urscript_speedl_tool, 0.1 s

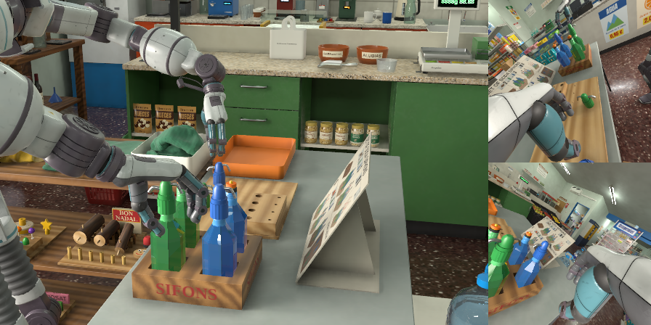R -128 488 1119, 29 95 12, 87 -32 37, 49, tips 22 23 153, 30 93 154, 6 93 154. L -92 588 1910, 1 100 2, -28 -2 96, 53, tips 21 -21 153, 34 -95 155, 9 -95 154. Camera 743, 0 32 95, 100 -1 0

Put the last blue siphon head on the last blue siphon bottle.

speedl(in_tool([0.000, 0.001, 0.000, 0.00, 0.00, 0.00]), a=5) # right
rq_move(149) # right
set_thumb([0.000, 0.000, 0.000]) # right
set_index([0.000, 0.000, 0.000]) # right
set_middle([0.000, 0.000, 0.000]) # right
speedl(in_tool([-0.083, 0.143, 0.096, 0.03, 0.02, 0.01]), a=5) # left
rq_move(140) # left
set_thumb([0.000, 0.000, 0.000]) # left
set_index([0.000, 0.000, 0.000]) # left
set_middle([0.000, 0.000, 0.000]) # left
